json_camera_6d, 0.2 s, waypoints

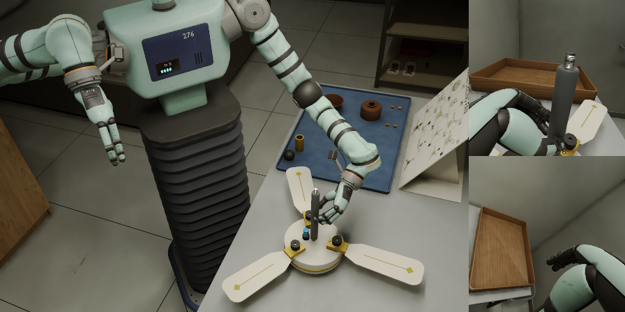R -229 -25 843, 10 73 67, 38 60 -71, 81, tips 13 -10 103, 18 89 104, 3 90 105. L 227 161 1214, -70 55 46, -4 -67 74, 15, tips 13 -24 104, 19 -52 106, 3 -51 105. Base. Camera 1938, -10 -73 -67
{"right": {"position": [-0.229, -0.025, 0.843], "rotation": [0.921, -0.321, 0.219, 0.377, 0.598, -0.708], "gripper": 0.081, "thumb": [0.013, -0.010, 0.103], "index": [0.018, 0.089, 0.104], "middle": [0.003, 0.090, 0.105]}, "left": {"position": [0.227, 0.161, 1.214], "rotation": [-0.710, -0.506, -0.490, -0.037, -0.668, 0.743], "gripper": 0.015, "thumb": [0.013, -0.024, 0.104], "index": [0.019, -0.052, 0.106], "middle": [0.003, -0.051, 0.105]}, "base": [0.000, 0.000, 0.000]}

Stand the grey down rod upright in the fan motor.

{"right": {"position": [-0.229, -0.025, 0.843], "rotation": [0.921, -0.321, 0.219, 0.377, 0.599, -0.707], "gripper": 0.081, "thumb": [0.013, -0.010, 0.103], "index": [0.018, 0.089, 0.104], "middle": [0.003, 0.090, 0.105]}, "left": {"position": [0.228, 0.162, 1.216], "rotation": [-0.711, -0.505, -0.490, -0.037, -0.669, 0.742], "gripper": 0.001, "thumb": [0.016, -0.047, 0.096], "index": [0.017, -0.036, 0.099], "middle": [0.004, -0.044, 0.102]}, "base": [0.000, 0.000, 0.000]}
